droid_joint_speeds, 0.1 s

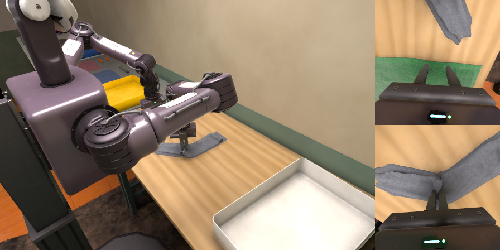R joints 96 9 -112 92 -68 5 123, 442 8 27, 0 0 -100, 77 -64 0, 5. L joints 117 44 -129 114 -65 10 61, 439 214 87, 0 0 -100, -100 8 0, 44. Torso joints 693. Base. Camera -54 -640 708, 52 64 -57, 75 -66 -6

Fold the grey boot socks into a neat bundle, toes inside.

[0.48, 0.13, 0.01, 0.18, -0.07, 0.41, -0.23, 1.00, -0.01, 0.00, 0.00, 0.00, 0.01, -0.01, 0.00, 0.60, 0.004, 0.000, 0.000, 0.00]
